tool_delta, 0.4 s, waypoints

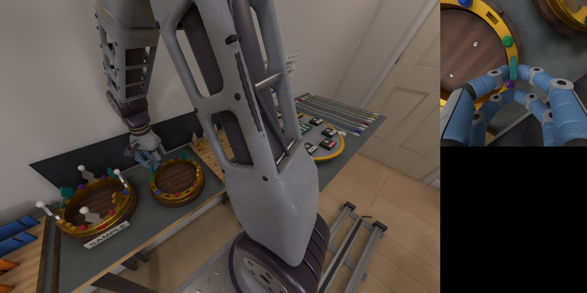R -255 421 392, 0 100 0, -99 0 14, 2, tips 18 -9 146, 18 10 146, -18 5 145, -18 -5 145. Camera 487, 0 65 76, 100 0 0

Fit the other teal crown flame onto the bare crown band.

R500500500501500500502t500499500i500501500m500501500r500499500
